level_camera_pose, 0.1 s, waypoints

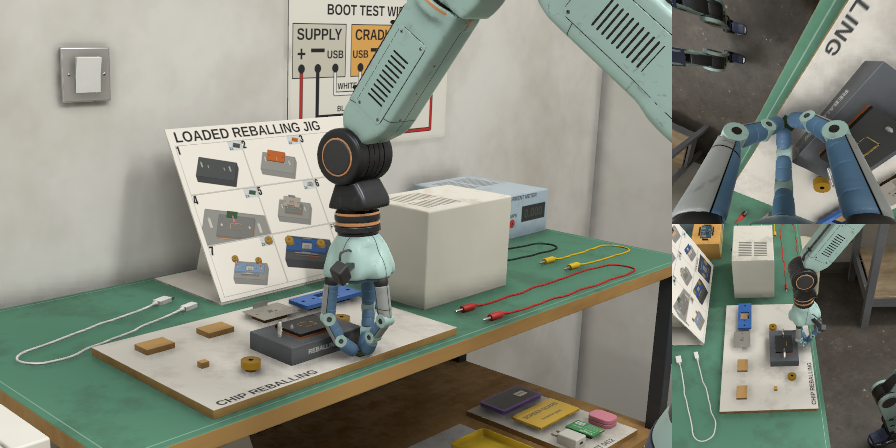R 44 417 1151, 6 100 -6, -69 9 72, 6, tips 0 -9 146, 14 5 147, -9 4 146. Camera 445, 0 22 98, 100 -2 0
R511604538506600494431509572006t500500500i500500500m500500500

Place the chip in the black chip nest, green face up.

R514605540506600494430509571000t500499500i496501499m502500499
